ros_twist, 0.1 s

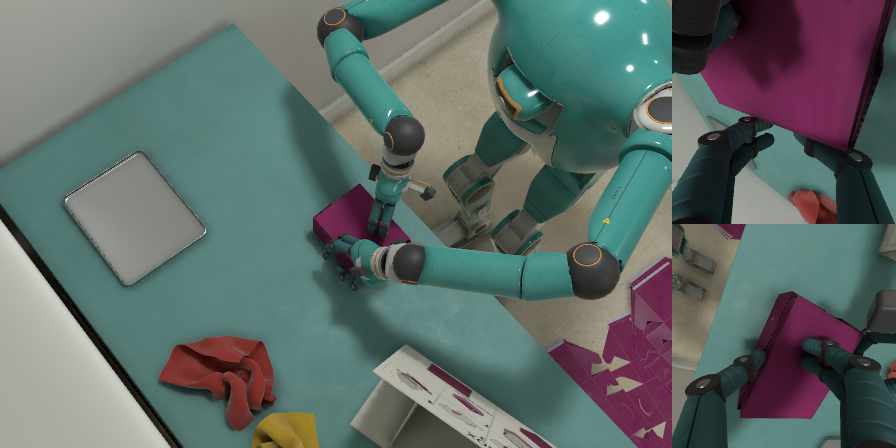R 485 8 89, 20 14 -97, 82 52 24, 39, tips 0 -29 145, 12 28 147, -12 27 147. L 610 22 60, 25 -58 -78, 12 81 -57, 21, tips 0 19 145, 12 -19 146, -12 -18 146. Base. Camera 1033 500 1624, -27 -32 -91, -81 59 4

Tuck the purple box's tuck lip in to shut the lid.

right_twist: {linear: {x: -0.024, y: 0.002, z: -0.011}, angular: {x: -0.11, y: 0.12, z: -0.01}}
right_gripper: {position: 0.037}
right_thumb: {thumb_x: 0.000, thumb_y: 0.000, thumb_z: 0.000}
right_index: {index_x: 0.000, index_y: 0.000, index_z: 0.000}
right_middle: {middle_x: 0.000, middle_y: 0.000, middle_z: 0.000}
left_twist: {linear: {x: 0.000, y: 0.000, z: 0.000}, angular: {x: 0.00, y: 0.00, z: 0.00}}
left_gripper: {position: 0.021}
left_thumb: {thumb_x: 0.000, thumb_y: 0.000, thumb_z: 0.000}
left_index: {index_x: 0.000, index_y: 0.000, index_z: 0.000}
left_middle: {middle_x: 0.000, middle_y: 0.000, middle_z: 0.000}
cmd_vel: {linear: {x: 0.000, y: 0.000}, angular: {z: 0.00}}
